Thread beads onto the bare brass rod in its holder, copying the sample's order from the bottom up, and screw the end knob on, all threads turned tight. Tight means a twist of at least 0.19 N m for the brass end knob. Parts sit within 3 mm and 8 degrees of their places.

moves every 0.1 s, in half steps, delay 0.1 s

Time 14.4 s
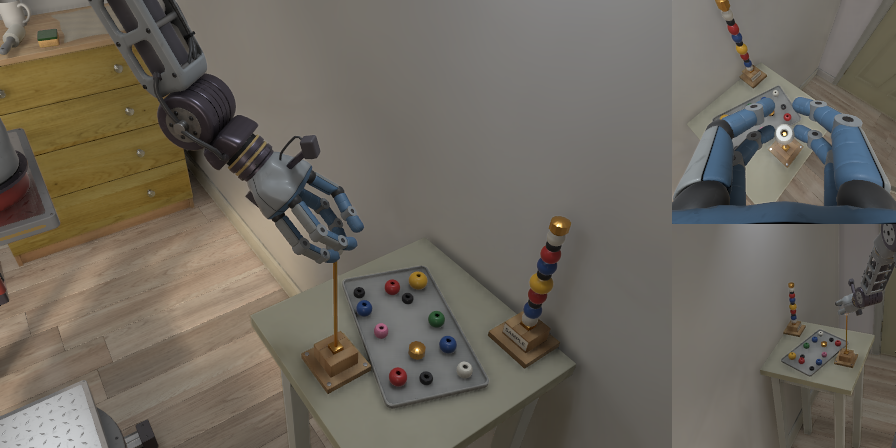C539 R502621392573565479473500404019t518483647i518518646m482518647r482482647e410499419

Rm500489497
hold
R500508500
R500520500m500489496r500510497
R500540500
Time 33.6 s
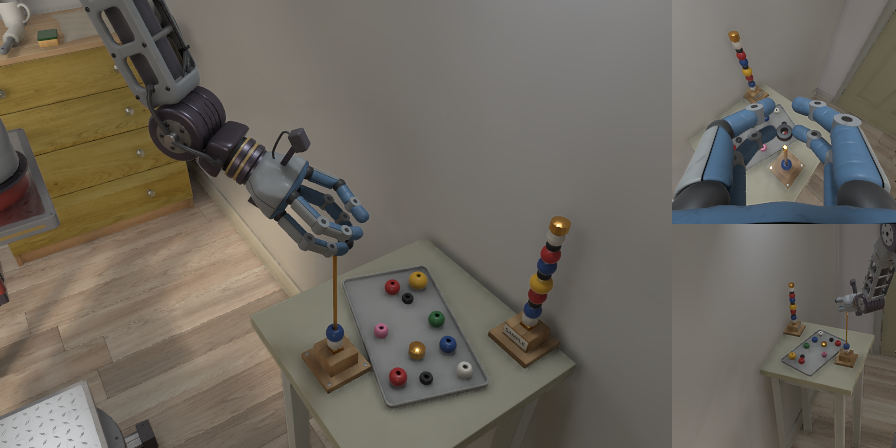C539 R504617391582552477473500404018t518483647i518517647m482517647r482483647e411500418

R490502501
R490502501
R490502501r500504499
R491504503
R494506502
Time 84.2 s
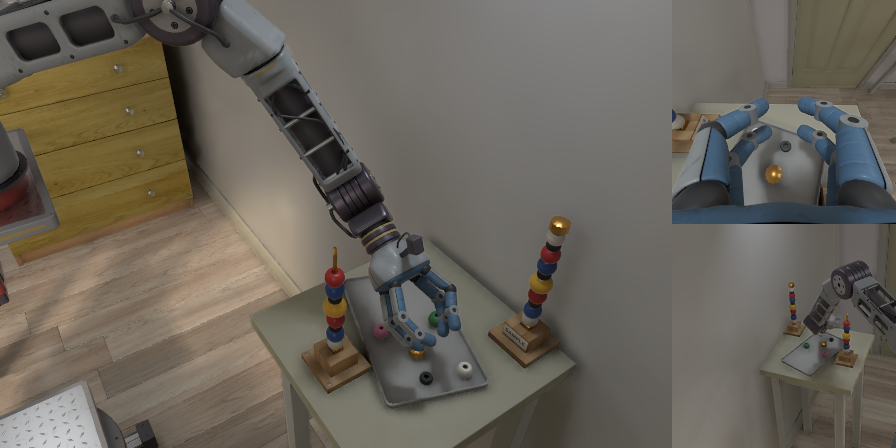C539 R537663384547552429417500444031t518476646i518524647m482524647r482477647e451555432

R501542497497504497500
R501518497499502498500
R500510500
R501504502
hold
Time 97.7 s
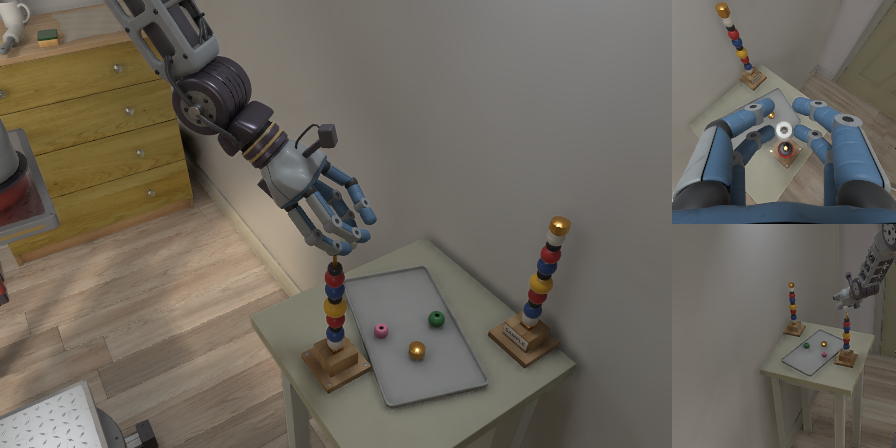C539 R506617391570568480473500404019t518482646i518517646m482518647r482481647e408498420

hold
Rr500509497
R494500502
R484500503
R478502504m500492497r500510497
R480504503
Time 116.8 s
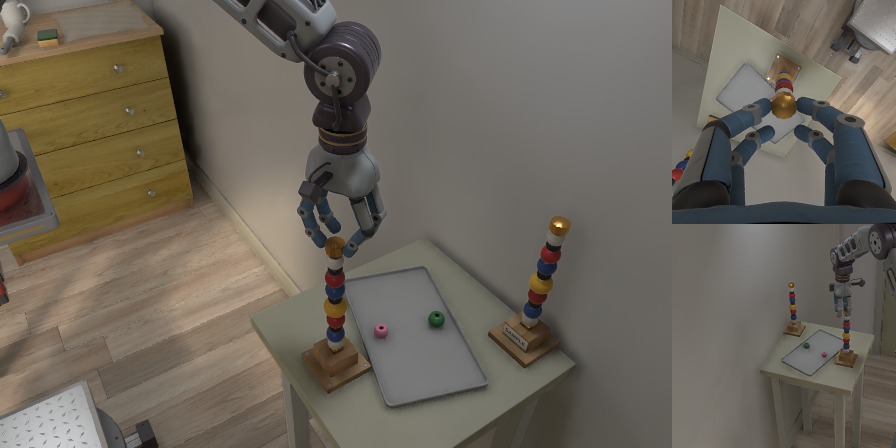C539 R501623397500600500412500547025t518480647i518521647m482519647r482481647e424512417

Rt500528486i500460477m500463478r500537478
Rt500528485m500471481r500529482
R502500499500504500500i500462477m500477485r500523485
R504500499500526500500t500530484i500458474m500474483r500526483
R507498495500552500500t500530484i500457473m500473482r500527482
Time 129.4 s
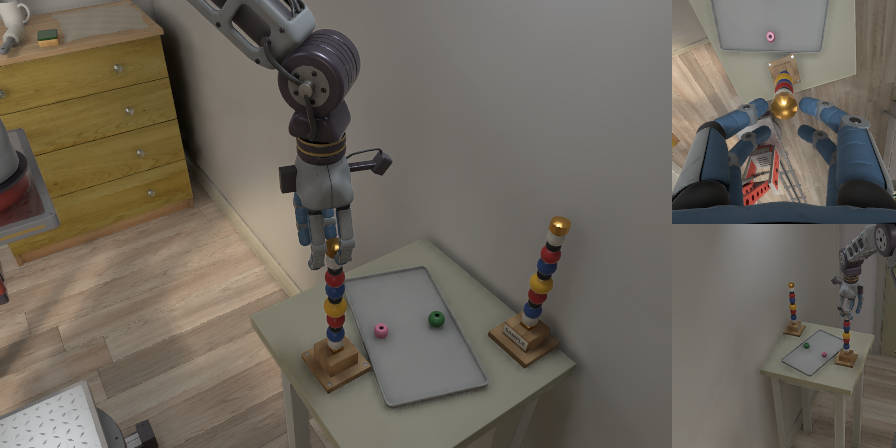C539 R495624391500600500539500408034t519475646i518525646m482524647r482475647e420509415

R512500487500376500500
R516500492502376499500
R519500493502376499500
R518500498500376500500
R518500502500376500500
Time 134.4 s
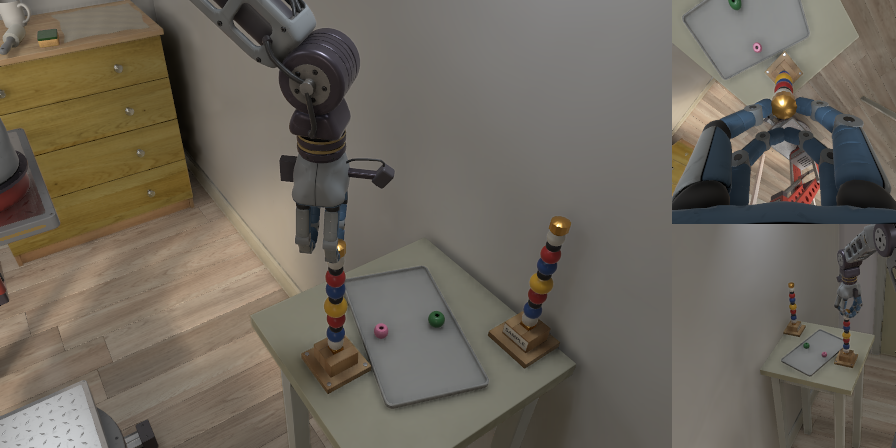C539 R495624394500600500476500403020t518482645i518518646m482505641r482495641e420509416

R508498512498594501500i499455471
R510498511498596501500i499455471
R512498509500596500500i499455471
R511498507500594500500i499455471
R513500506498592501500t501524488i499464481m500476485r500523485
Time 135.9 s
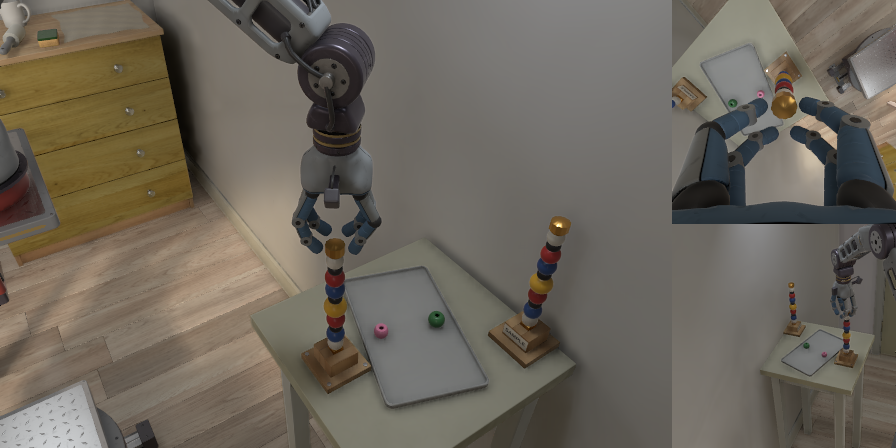C539 R500624397500600500400500505035t518474646i518525646m482517645r482483645e423511418

Rt500501500i500499500m500505501r500495501
R498500501500496500500m500503501r500497501
R496500499500474500500
R492500501500448500500
R489500498500418500500m500501500r500499500
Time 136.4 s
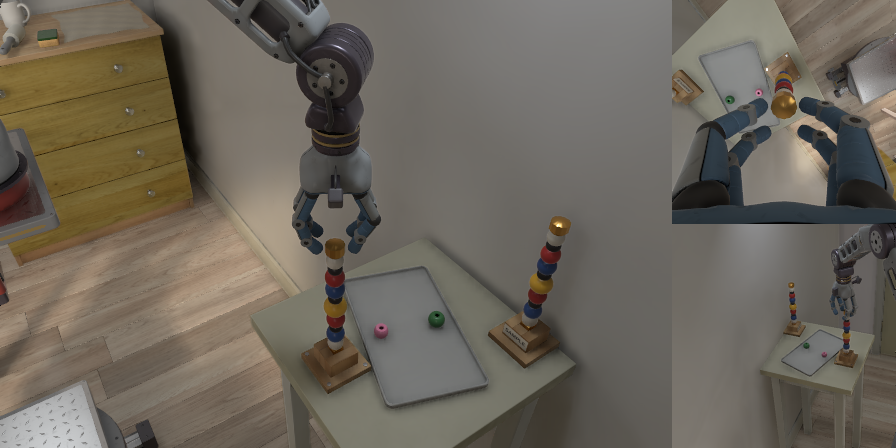C539 R499624397500600500400500492034t518475646i518525646m482524647r482476646e423511418

R485500495502396499500
R485500488502386499500
R485500488502386499500
R489500487500386500500
R494498483500384500500
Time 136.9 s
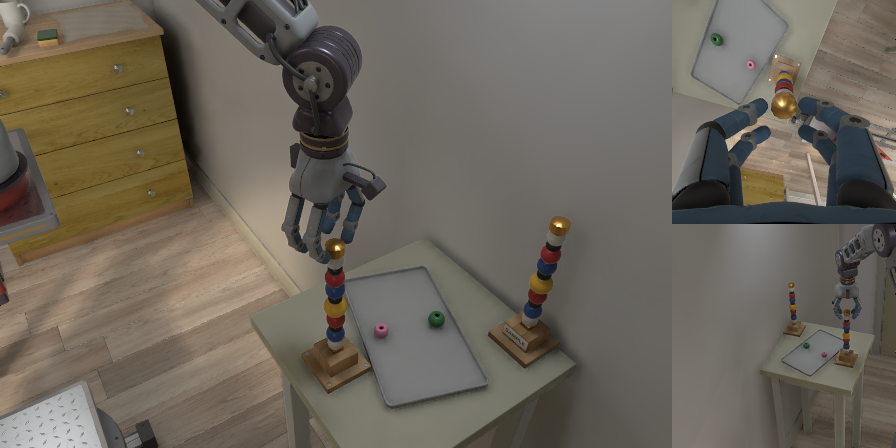C539 R495624395500600500447500415034t518475646i518525646m482525647r482475646e421509417

R498500482500384500500
R500500481502384499500
R505500483502384499500
R509500484502384499500
R510500486500384500500
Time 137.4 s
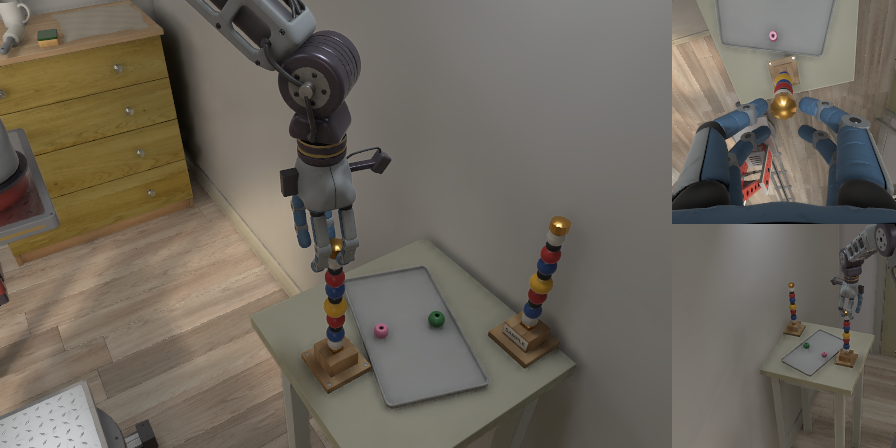C539 R496624391500600500546500411034t518475646i518525646m482525647r482475646e421509415

R512500487500384500500
R516500492500384500500
R518502496500384500500
R516500498502384499500
R518500502502384499500
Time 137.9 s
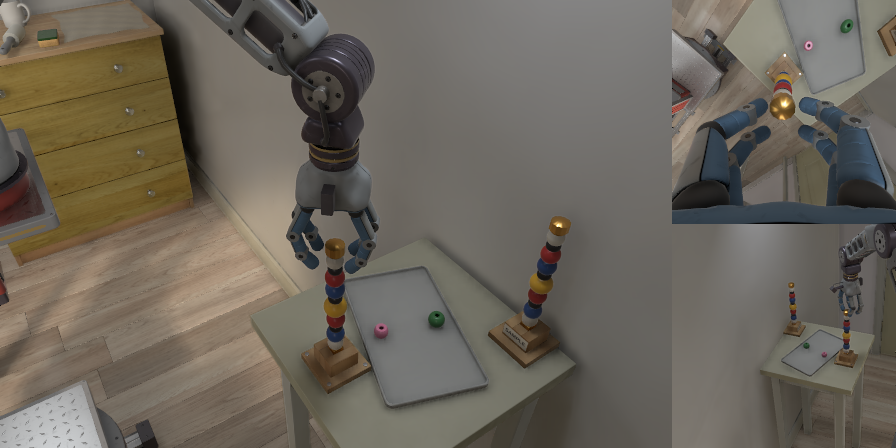C539 R499624388500600500600500495034t518475646i518525646m482525647r482475646e423512413

R517500505500384500500
R516500509500384500500
R512500511500386500500
R511500513502386499500
R508500516502384499500
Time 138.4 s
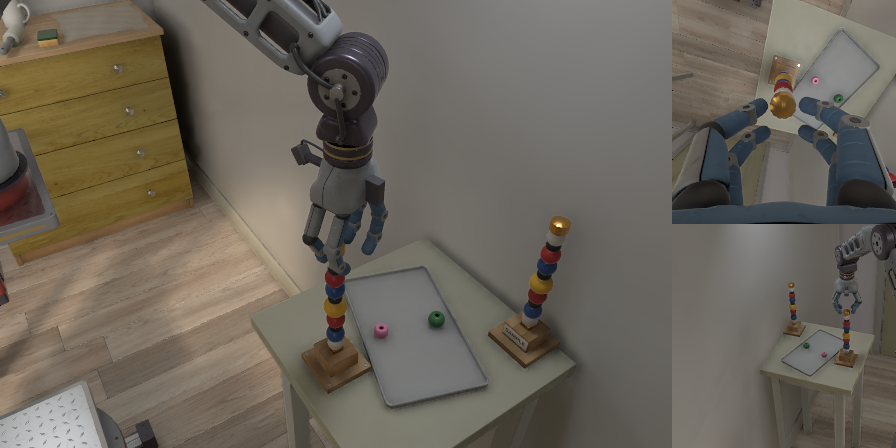C539 R503624390500600500556500583034t518475646i518525646m482525647r482475646e425514414

R504502518500384500500
R500500519500384500500
R496500518500384500500
R493500515502384499500
R490500514502388499500t500501500i500499500m500498500r500501500
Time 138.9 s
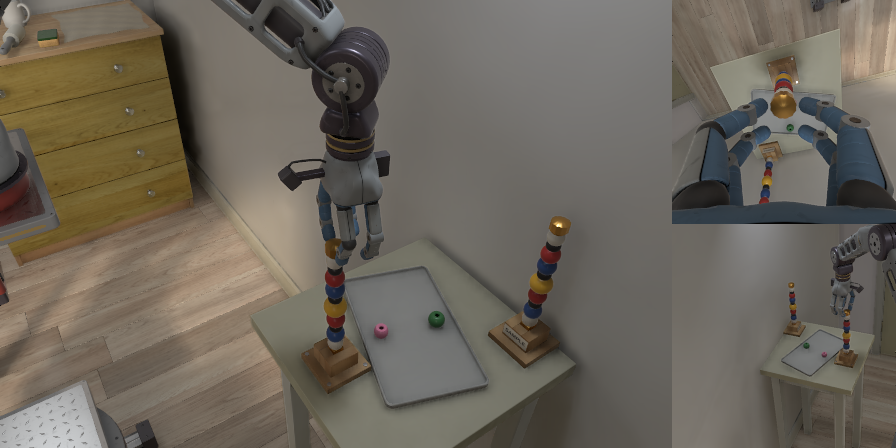C539 R503624395500600500457500590034t518475646i518525646m482525647r482475646e426514416

R491500510500406500500t500504500i500496500m500495500r500505500
R492500507500428500500
R495500504500460500500t500504500i500496500m500495500r500505500
Rt500504500i500496500m500495500r500505500
R500500500500498500500t500504500i500495500
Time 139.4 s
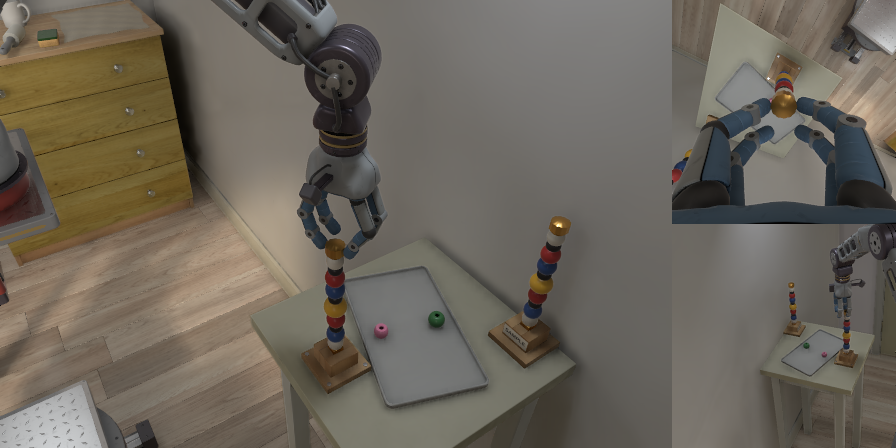C539 R502624397500600500412500547026t518479646i518521646m482520647r482480646e424512417

R500500500t500505498i500491497m500491497r500508497
Rt500517492i500473488m500475488r500524488
R500500500500504500500t500528486i500460477m500464478r500536478
R504500499500520500500t500530483i500458473m500469478r500531479
R505498496500542500500t500532483i500456472m500471480r500530480
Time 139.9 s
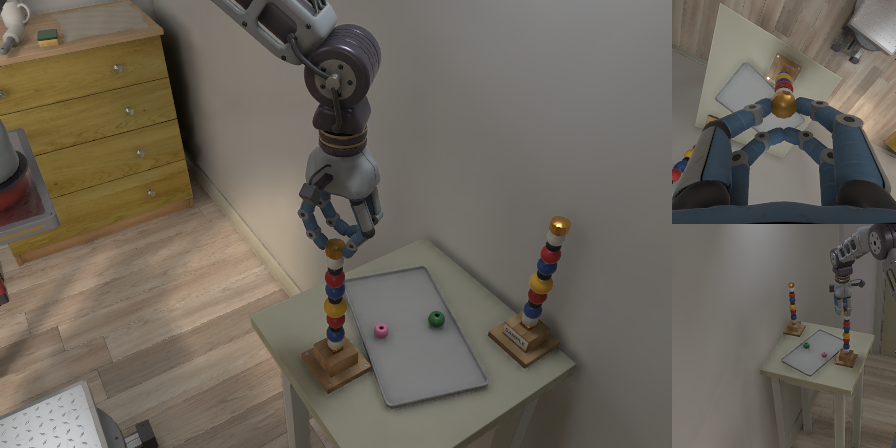C539 R502624397500600500413500549020t518482646i518518646m482505641r482495641e424512417

R508498493500568500500
R509498490498586501500
R511500488498594501500
R506498487500594500500
R503498484500596500500
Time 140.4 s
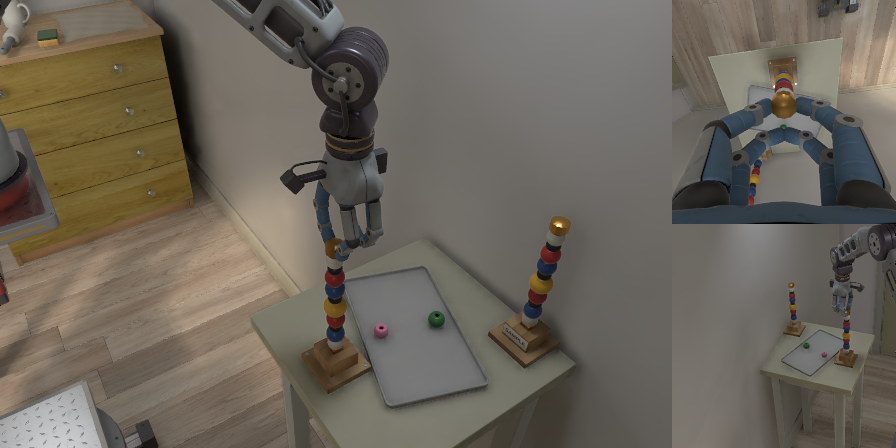C539 R504624394500600500462500593020t518482645i518518646m482505641r482495641e426514416

R501498485498596501500
R499498485498596501500
R497498486500594500500
R493498487500594500500
R492500488500596500500
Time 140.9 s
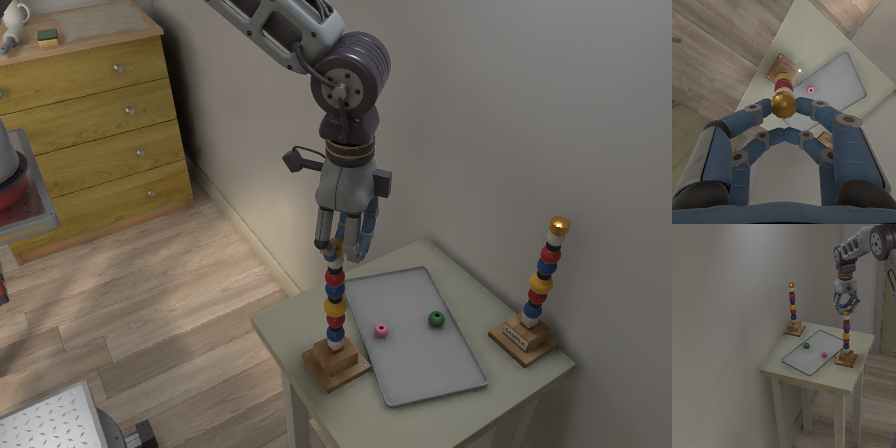C539 R504624391500600500545500589020t518482645i518518646m482505641r482495641e426514414

R490498489498596501500
R488498491498596501500
R487498494500594500500
R485498495500594500500
R484500497500596500500
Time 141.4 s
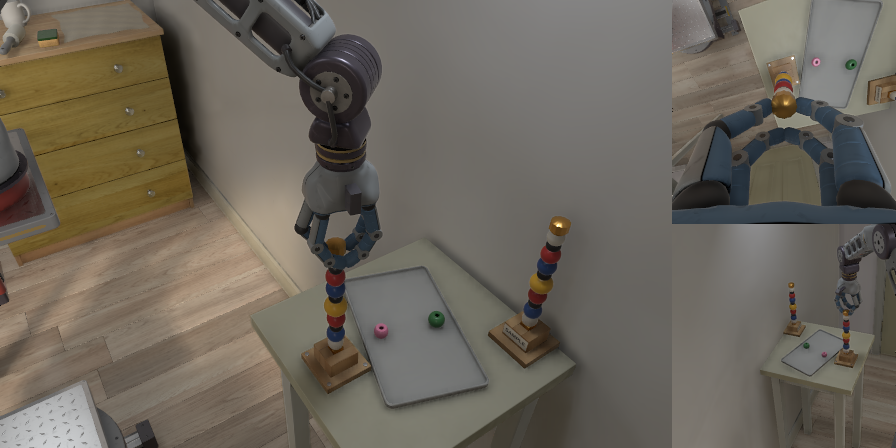C539 R501624388500600500597500525020t518482645i518518646m482505641r482495641e424513413

R485500501500596500500
R486498503501596502500
R487498507501596502500
R488498508498596501500
R489498510498594501500
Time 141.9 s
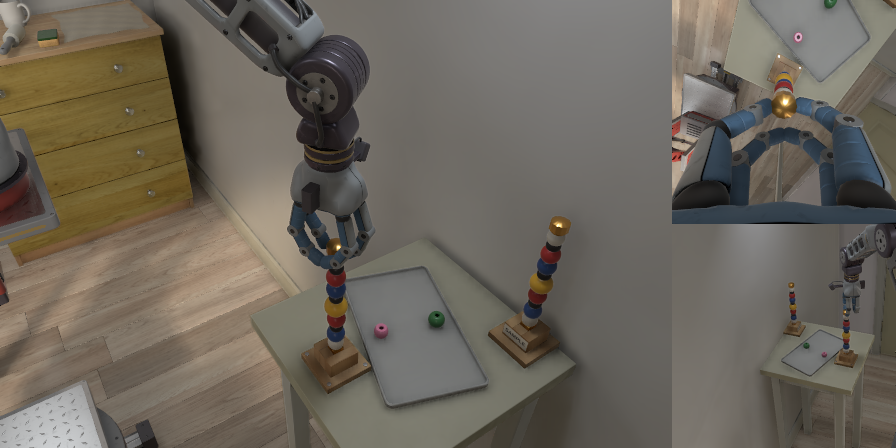C539 R497624389500600500582500443020t518482645i518518646m482505641r482495641e422511413

R491500512500594500500
R492498513500596500500
R495498515500596500500
R496500514500596500500
R501498515500596500500
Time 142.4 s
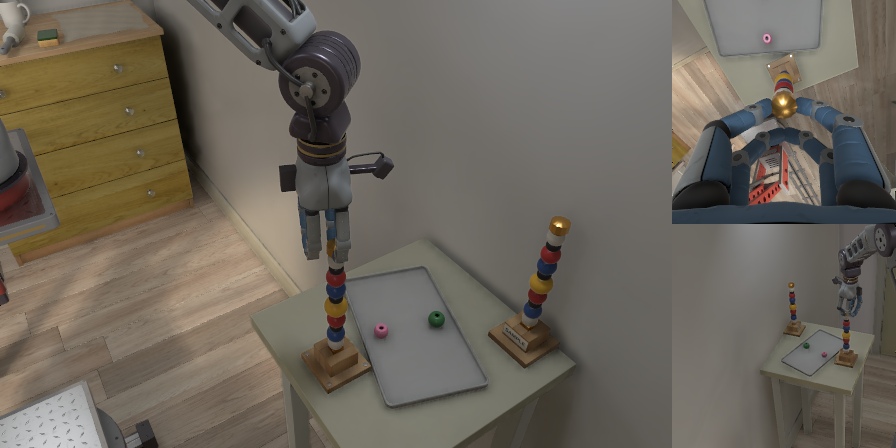C539 R495624392500600500511500401020t518482645i518518646m482505641r482495641e421509415

R503498516498594501500
R505500515498594501500
R507498513500596500500
R510498509500596500500
R512498509500596500500
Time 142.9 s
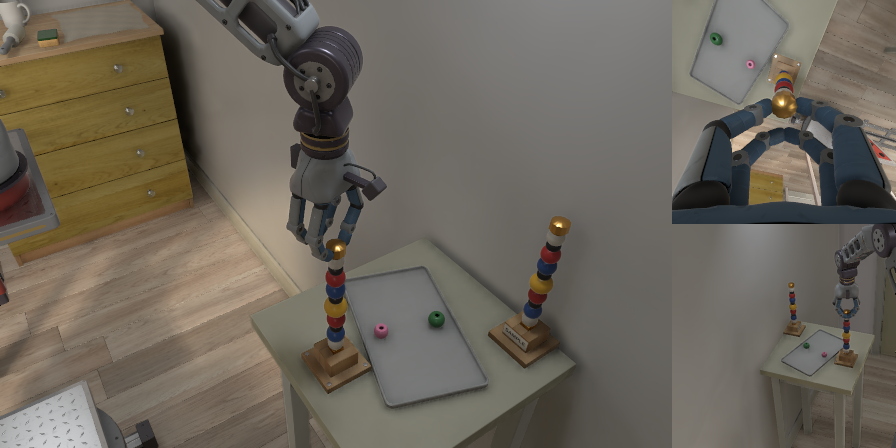C539 R496624396500600500432500426020t518482645i518518646m482505641r482495641e421509417

R513500508498596501500
R513500506498592501500t500524489i500464481m500477486r500523486
R511500502498578501500t500509497i500487495m500491496r500508496
R509498501499560498500t501500500i500500501m500499500r500501500
R504500501499534498500t501500500i500501500m500500499r500500499
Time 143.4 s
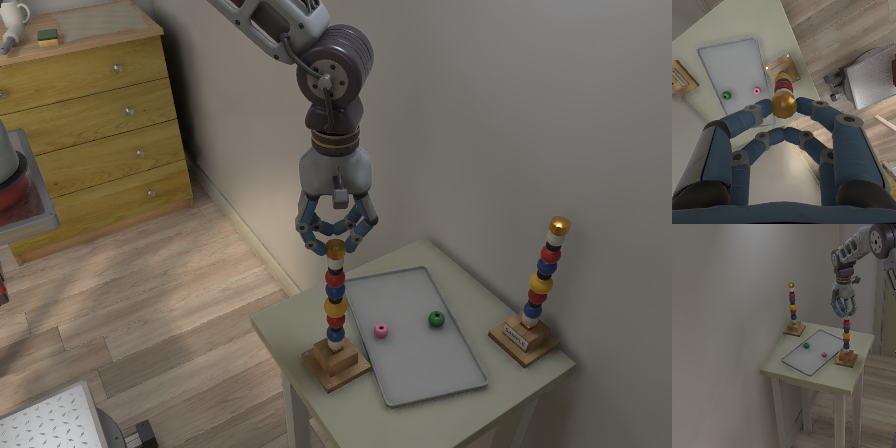C539 R499624397500600500400500495022t518482646i518519646m482505642r482494642e423511418

Rt500499499m500500499r500500499
R500500500500492500500i500500499m500500499r500500499
Rt500498499i500501499m500502500r500498500
Rt500494500i500504499m500509502r500491502
Rt501494501i500505500m500513504r500487504
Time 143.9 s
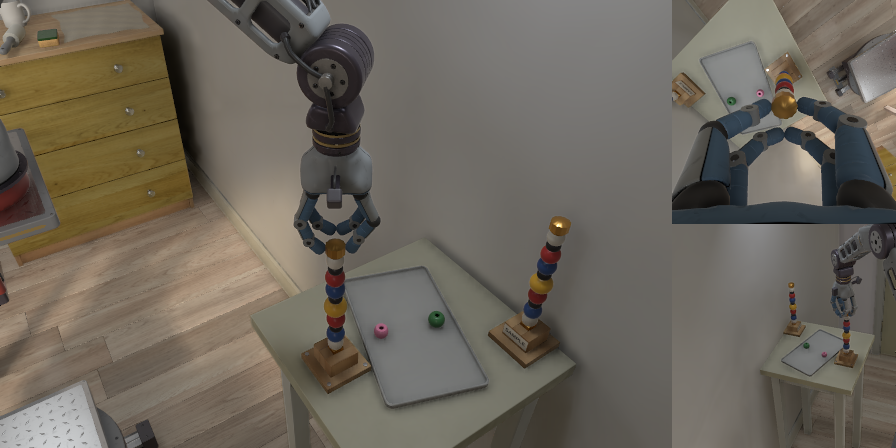C539 R500624397500600500400500500027t518479645i518522646m482508642r482492642e423511418

Rt500497501i500503501m500513504r500487504
Rt500500501i500501501m500510503r500491503
Rr500494501
Ri500499500r500497501
Rm500502500
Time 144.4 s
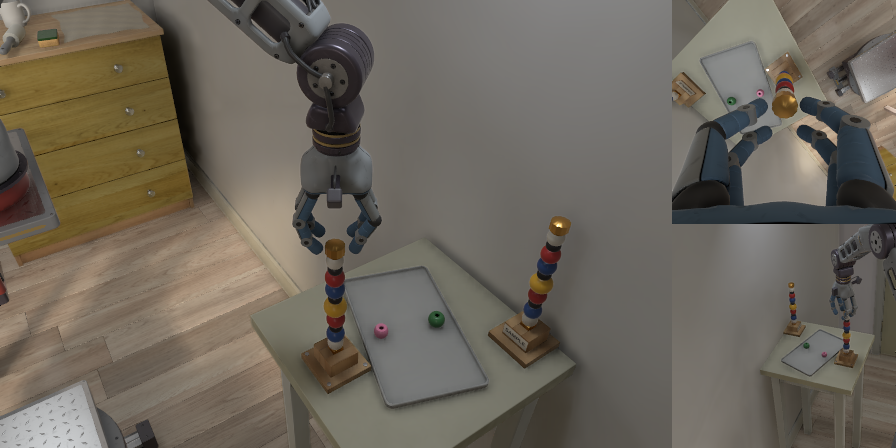C539 R500624397500600500400500500035t518475646i518526647m482524647r482476646e423511418

Rr500499500
R497500499500488500500r500499500
R494500500500464500500
R489500498500434500500
R485500495500406500500
R484500491503390501500
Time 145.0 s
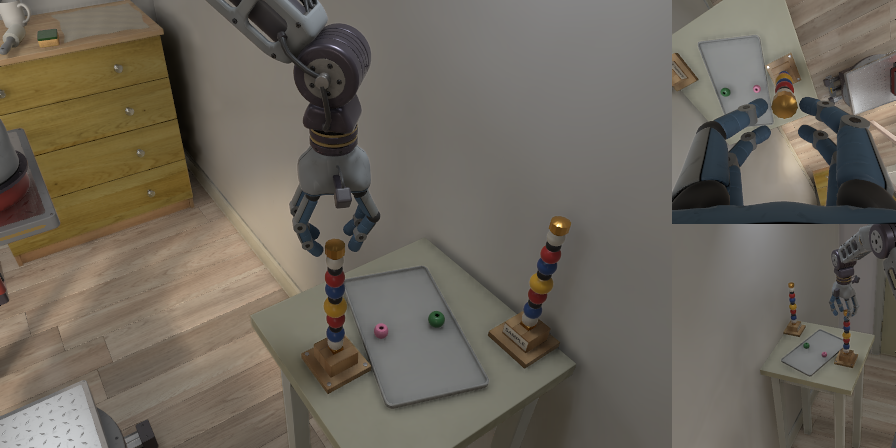C539 R498624397500600500403500476034t518475647i518525647m482525646r482475646e422510418

R485500488503384501500
R488500485502382499500
R492500484500380500500
R497500484500390500500t500503500i500497500m500497500r500503500
R500500487502410499500t500505500i500495500m500495500r500505500
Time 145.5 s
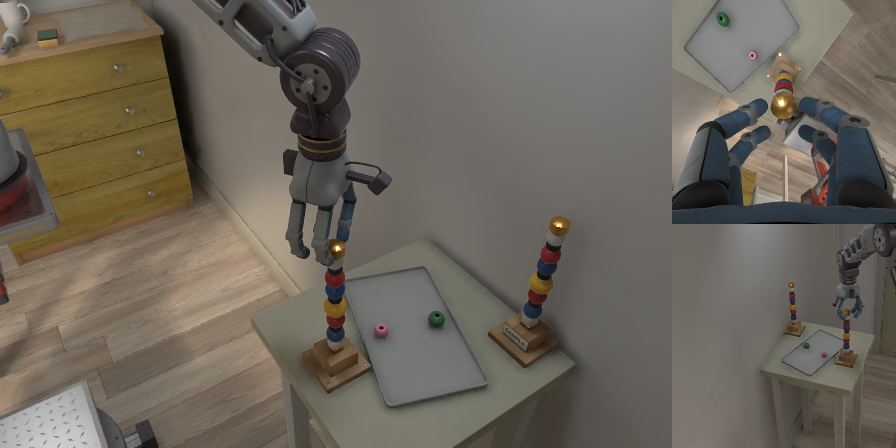C539 R495624394500600500471500404034t518475647i518525647m482525646r482475646e421509416

R500500489502438499500t500505500i500495500
R501500496500470500500t500505500i500495500m500495500r500505500
Rt500502500i500498500m500498500r500502500
Rt500511496i500483494m500485495r500515495
Rt500522489i500467483m500469484r500530484
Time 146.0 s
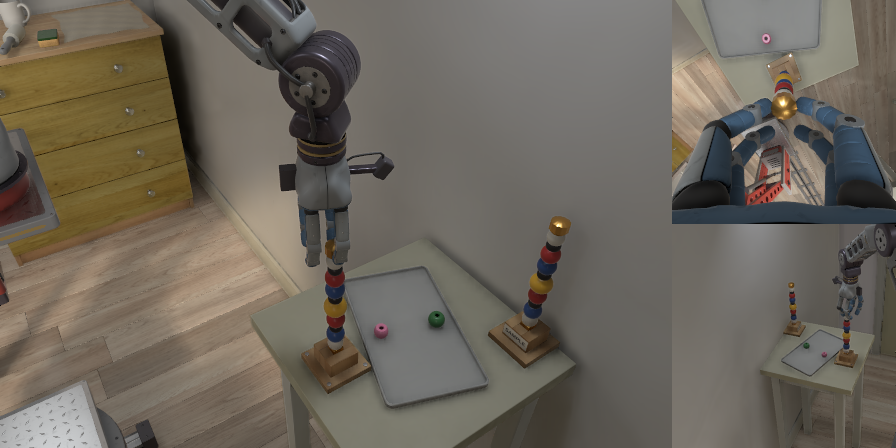C539 R495624392500600500517500402025t518480647i518521647m482519646r482481646e421509415

R500500500500504500500t500531482i500456471m500461474r500539474
R501500502500514500500i500457472m500472481r500528481
R499498503500522500500t500532483i500455472m500472482r500528482
R499498504500524500500
R499498504500524500500t501531483
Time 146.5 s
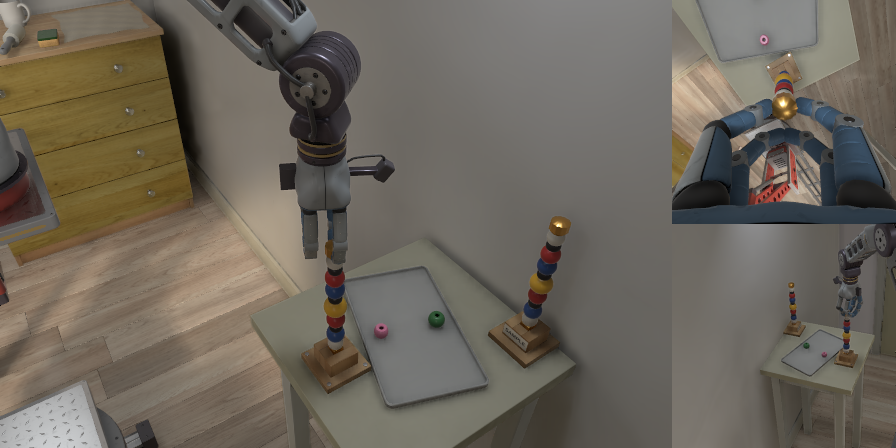C539 R495625392500600500509500400020t518483645i518519646m482505640r482495640e421509415

R499498504500524500500
R499498504499524498500
R501498504499524498500
R501498502500520500500
R501498502500516500500
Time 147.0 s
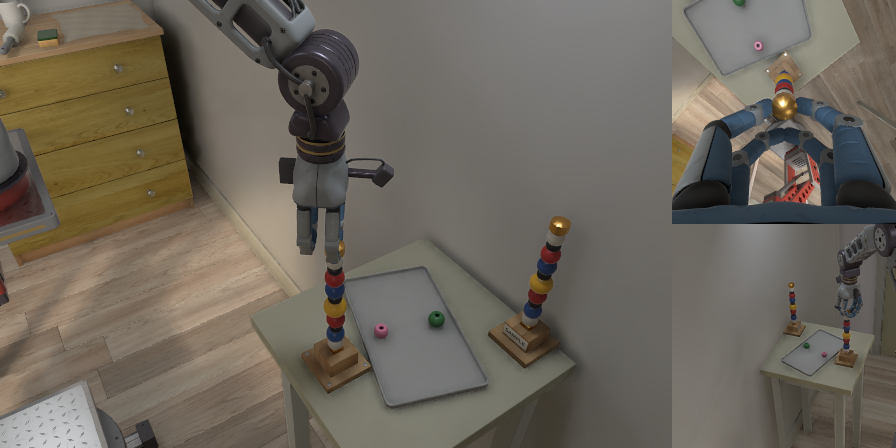C539 R495625393500600500488500401020t518483645i518519646m482505641r482495641e420509416

R501498502500512500500
R501498502500508500500
R500498500500508500500
R500498500500508500500
R501498502500510500500
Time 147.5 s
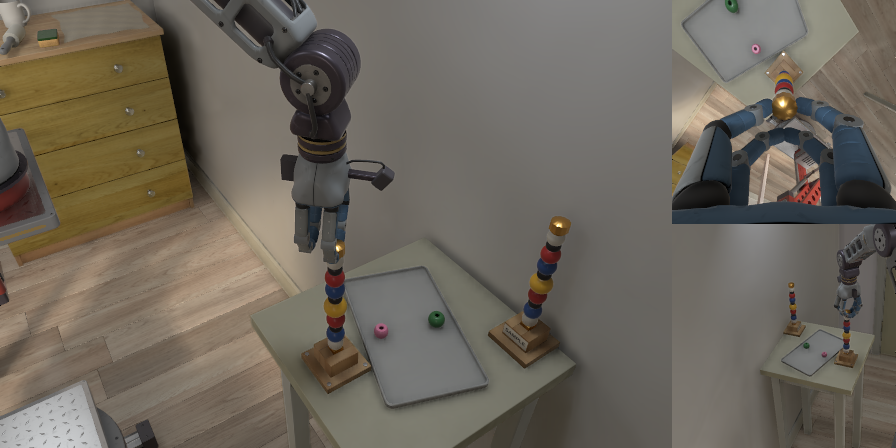C539 R495625394500600500478500402020t518483645i518519646m482505641r482495641e421509416

R501498502500510500500
R501498502500510500500
R500498500499508498500
R500498500499508498500
R498498501500510500500
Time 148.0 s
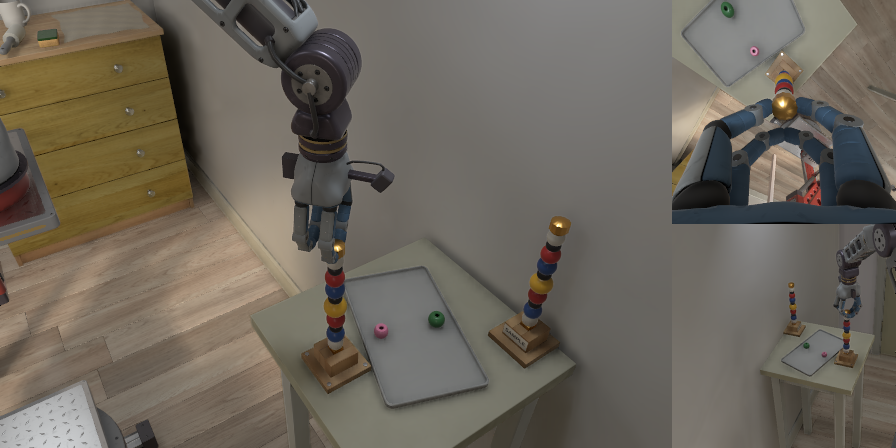C539 R495625394500600500471500404020t518483645i518519646m482505641r482495641e421509416

R501498502500510500500
R501498502500508500500
R500498500500508500500
R500498500500510500500
R500498500500510500500
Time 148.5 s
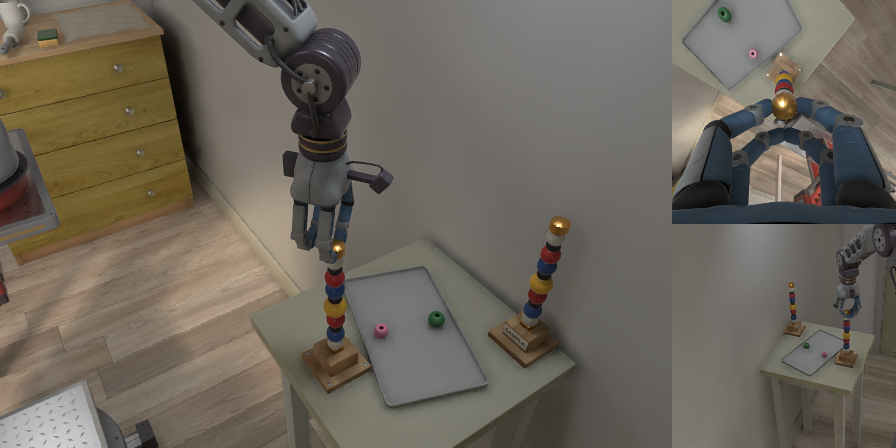C539 R495625394500600500465500406020t518483645i518519646m482505641r482495641e421509416

R500500500500496500500
hold
hold
hold
hold
R501500502500510500500
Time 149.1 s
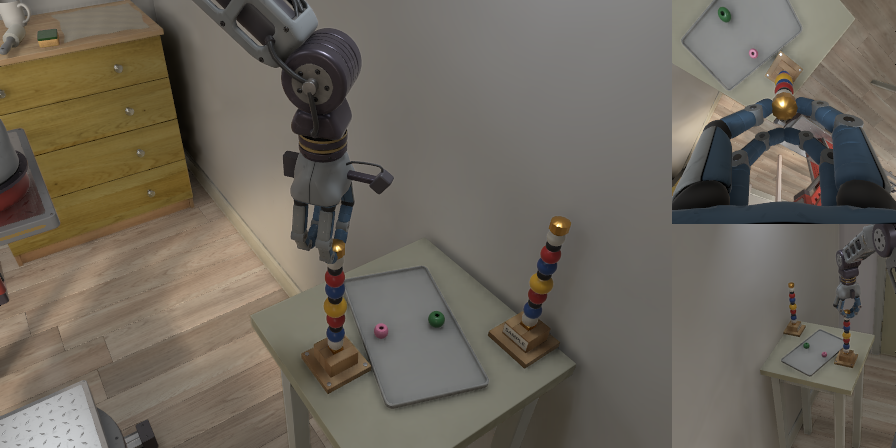C539 R495625394500600500466500406020t518483645i518519646m482505641r482495641e421509416

R501500502500518500500
R501500502500514500500
hold
Ri500455471m500472481r500528481
hold
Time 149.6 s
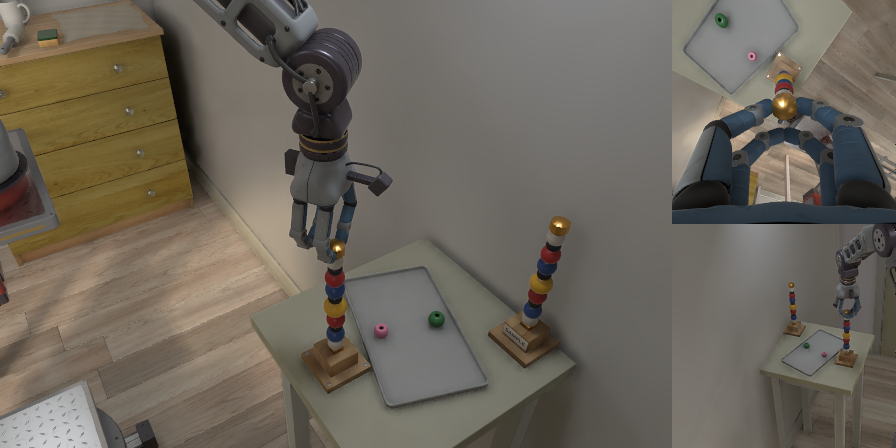C539 R495625395500600500459500409020t518483645i518519646m482505641r482495641e421509416

hold
R500500500500504500500
R500500500500506500500
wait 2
Rt501524489i500463481m500478487r500522487
Rt500509497i500486495m500492496r500508496
Rt500499500i500500501m500499500r500501500
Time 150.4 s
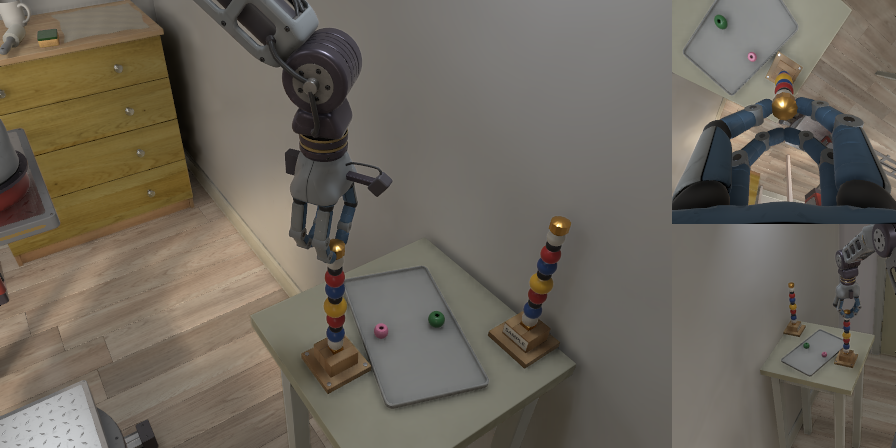C539 R495625395500600500457500410021t518482646i518519646m482505641r482495641e421509416

Ri500501500m500500499r500500499
Rm500500499r500500499
Rt500500499i500500499m500500499r500500499
R500500500t500498499i500502499m500502500r500498500
Rt501493500i500506499m500510502r500489502
Rt501488501i500511500m500518504r500482504
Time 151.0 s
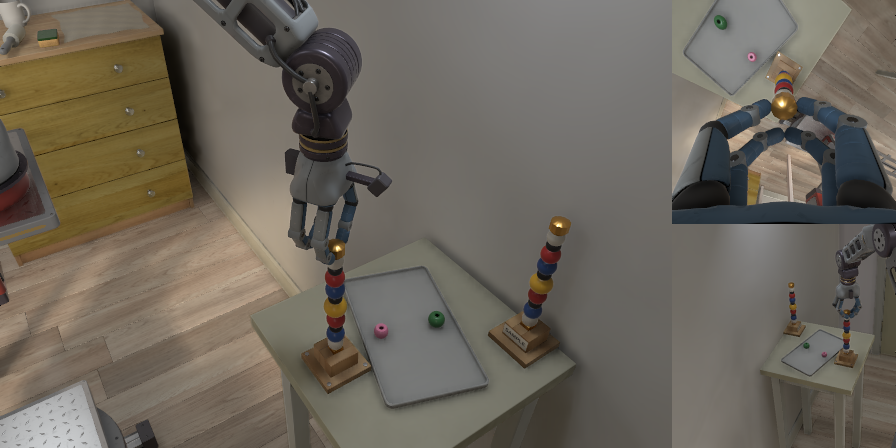C539 R495625395500600500456500410027t517479645i518522646m482508641r482492641e421509416

Rt501489501m500520504r500481504
Rt500495501i500505501m500515503r500486503
Rr500492502
Rm500504501r500496501
R500498500r500498500
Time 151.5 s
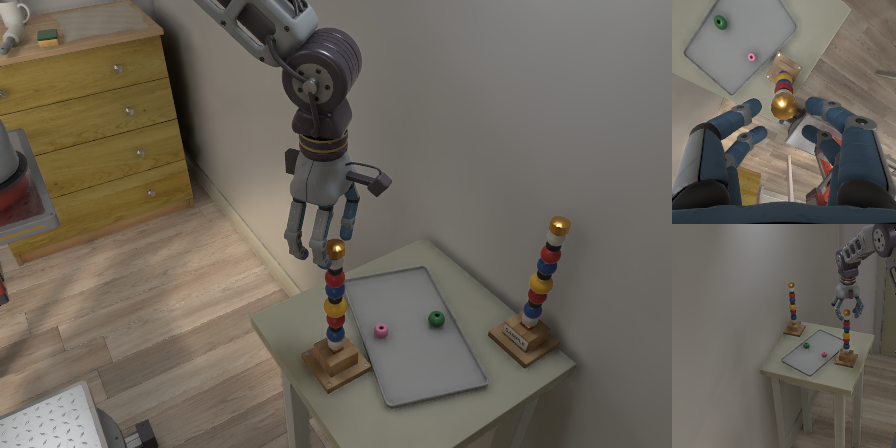C539 R495625395500600500456500410048t518468647i518532647m482530646r482470646e421509416

R500496500r500498500
R500482500m500501500
R498464501
R492440503
R485424505
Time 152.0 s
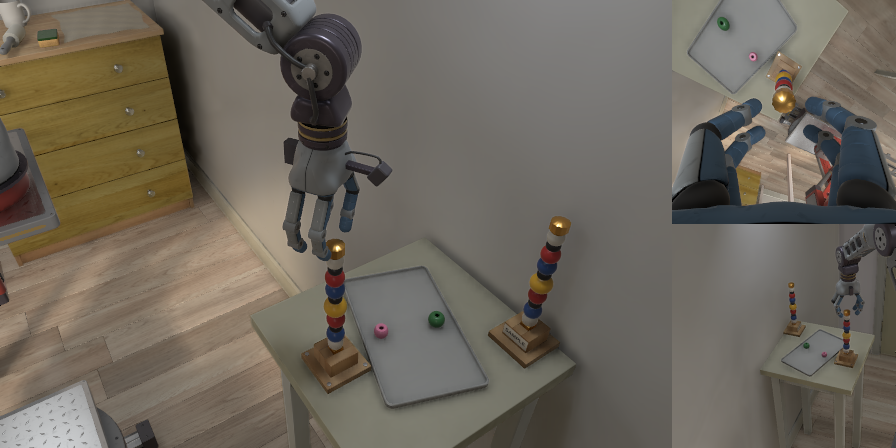C539 R495619395500600500456500410048t518468647i518532647m482532647r482468646e419507417

R469418509
R458426513
R452444515
R456462514
R467480510
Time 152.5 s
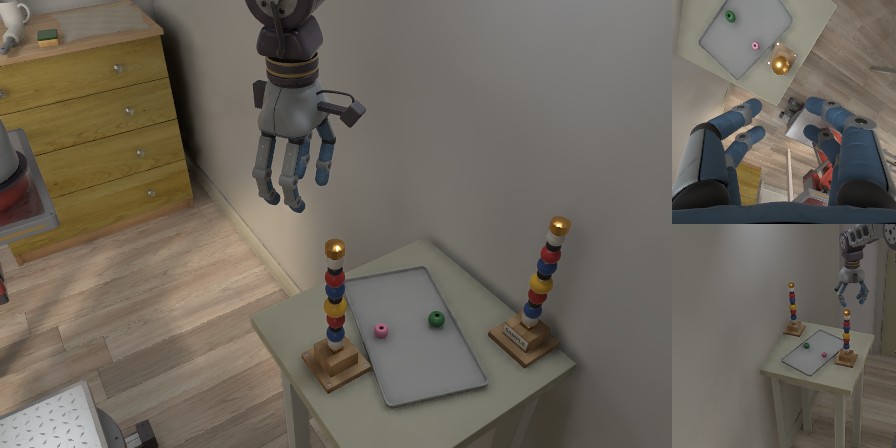C539 R486602398500600500456500410048t518468647i518532647m482532647r482468646e407497421

R480490505
hold
hold
hold
hold
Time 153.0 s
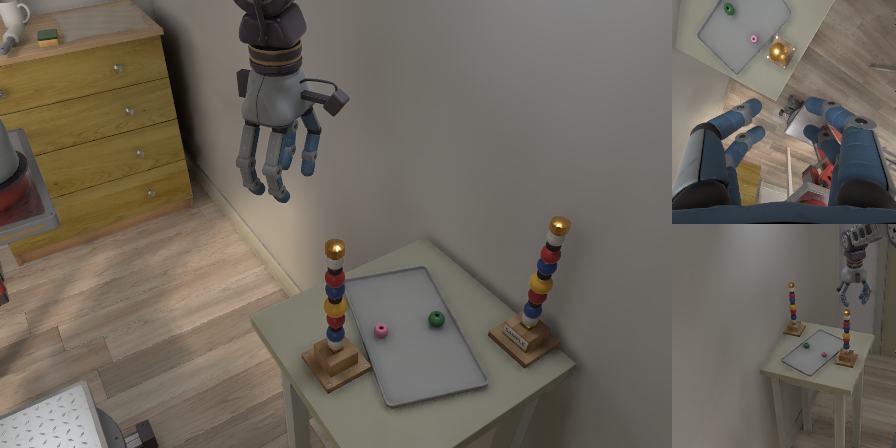C539 R482600399500600500456500410048t518468647i518532647m482532647r482468646e402493422

hold
hold
hold
hold
hold
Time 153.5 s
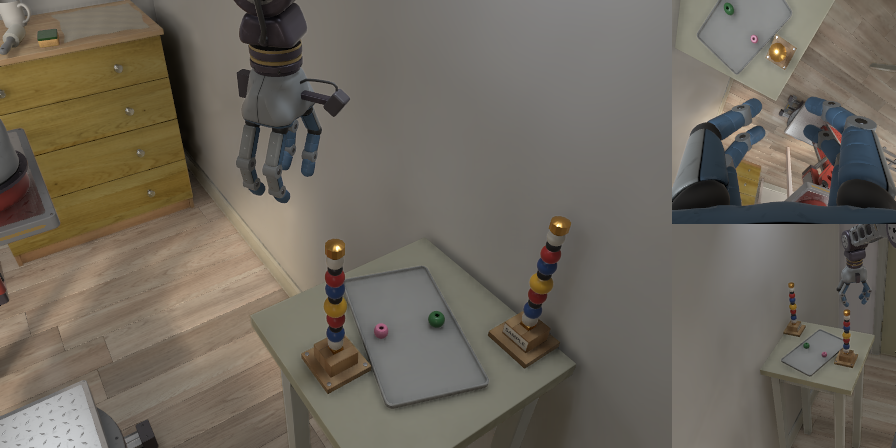C539 R482600399500600500456500410048t518468647i518532647m482532647r482468646e402494422

done
